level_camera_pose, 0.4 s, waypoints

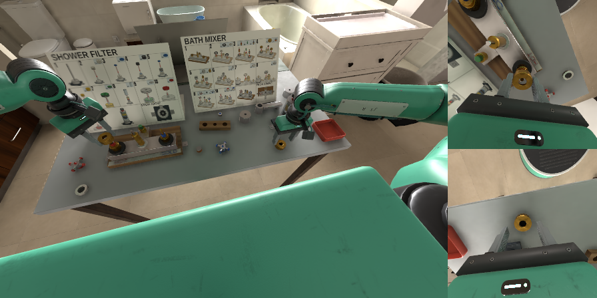R 237 482 348, 0 100 -1, -97 0 -23, 62. L -399 402 299, 1 100 1, -52 1 -85, 41. Base. Camera 526, 0 85 53, 100 0 0
R559621337500600499403500477062 L400601325501600501448501415041 B500500500

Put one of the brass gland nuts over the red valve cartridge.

L400603325500600501448501415031
